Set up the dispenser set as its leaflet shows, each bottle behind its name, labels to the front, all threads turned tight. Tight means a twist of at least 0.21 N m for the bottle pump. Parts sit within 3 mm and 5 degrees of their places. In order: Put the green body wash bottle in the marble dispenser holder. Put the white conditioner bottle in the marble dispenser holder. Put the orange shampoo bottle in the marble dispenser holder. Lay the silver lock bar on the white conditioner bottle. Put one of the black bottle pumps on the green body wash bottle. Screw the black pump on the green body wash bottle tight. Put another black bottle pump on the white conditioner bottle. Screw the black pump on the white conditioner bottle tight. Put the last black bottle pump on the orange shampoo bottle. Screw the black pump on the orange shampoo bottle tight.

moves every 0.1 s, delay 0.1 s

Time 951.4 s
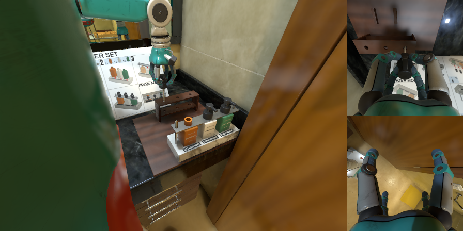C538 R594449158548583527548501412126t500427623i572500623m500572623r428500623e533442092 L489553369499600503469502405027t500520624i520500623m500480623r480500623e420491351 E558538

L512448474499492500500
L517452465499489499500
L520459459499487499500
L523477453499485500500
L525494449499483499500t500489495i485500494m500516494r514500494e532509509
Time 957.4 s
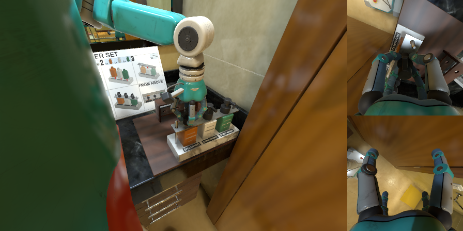C538 R594449158548583527548501412126t500427623i572500623m500572623r428500623e533442092 L510568328499600499401499512026t500520623i520500623m500480623r480500622e446497357 E558538

L500502500501555501500m502517492r515501493
L499501500500554501500m502517492r515501493
L499501500500554501500m502517492r515501493
L499502500501555501500i482501491m502517492r515501493
L499501500501555500500m502517492r515501493
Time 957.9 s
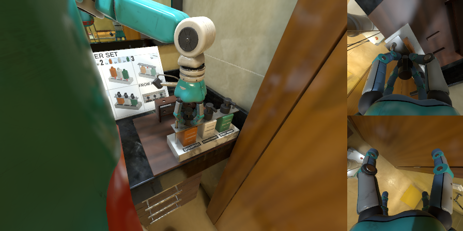C538 R594449158548583527548501412126t500427623i572500623m500572623r428500623e533442092 L510568328499600500456499590026t500520623i520500623m500480623r480500623e449492358 E558538

L499501500500555501500m502517492r515501493
L499501500501555501500i483501492m502517493r515501493
L499501499501555500500i483501492m502517493r515501493
L499501499501554500500i483501492m502517493r515501493
L499501500501555501500i483501492m502517493r515501493
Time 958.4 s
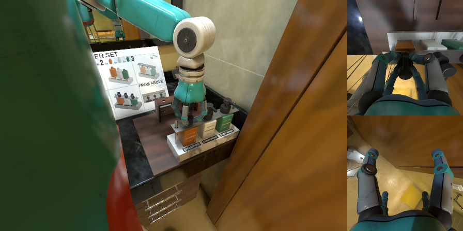C538 R594449158548583527548501412126t500427623i572500623m500572623r428500623e533442092 L510569328500600501551499586026t500520623i520500623m500480623r480500622e451488359 E558538

L499501500501555501500i483501492m502517493
L499501500501555501500i483501492m502517493
L499501500500554501500i483501492m502517493
L498502500500551501500t500486493i482501491m502516492r515501493
L499501500501540500500i482501492m502517493r515501494
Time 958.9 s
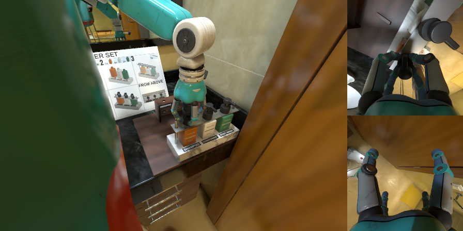C538 R594449158548583527548501412126t500427623i572500623m500572623r428500623e533442092 L510569328500600501600500506026t500520623i520500623m500480623r480500622e453484360 E558538

L499501500501528500500i482501492m502517493r515501494
L499501500500515500500i482501492m502517493r515501494
Li482501491m502517492r515501493
Li482501491m502517492r515501493
Li482501491m502517492r515501493
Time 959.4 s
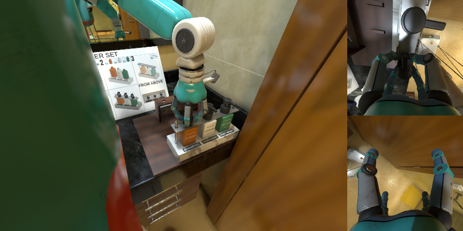C538 R594449158548583527548501412126t500427623i572500623m500572623r428500623e533442092 L510569328500600501598500481026t500520623i520500623m500480623r480500622e453483360 E558538

Lt500490495i486501494m502513495r511501495
Lt500496499i495500499m501504499r504500499
Lt500501500i501500500m500499500r499500500
Lt500502500i502500500m500498500r498500500
Lt500503500i503500500m500497500r497500500
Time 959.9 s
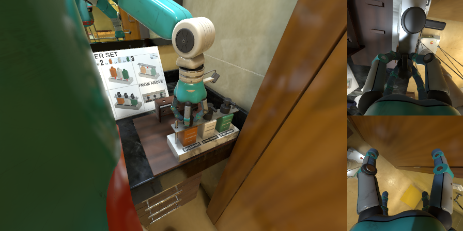C538 R594449158548583527548501412126t500427623i572500623m500572623r428500623e533442092 L510569328500600501598500481030t500522624i522500624m500479623r478500623e453483360 E558538

Lt500504500i504500500m500496500r496500500
Lt500507499i507500499m500493499r493500500
Lt500505499i505500499m500495499r495500500
Lm500496500
hold
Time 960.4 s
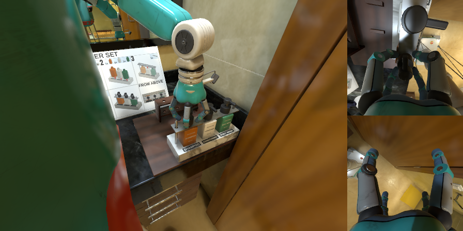C538 R594449158548583527548501412126t500427623i572500623m500572623r428500623e533442092 L510569328500600501598500481043t500529623i528500623m500472623r472500623e453483360 E558538

hold
hold
L500497500
L500490499
L500483499
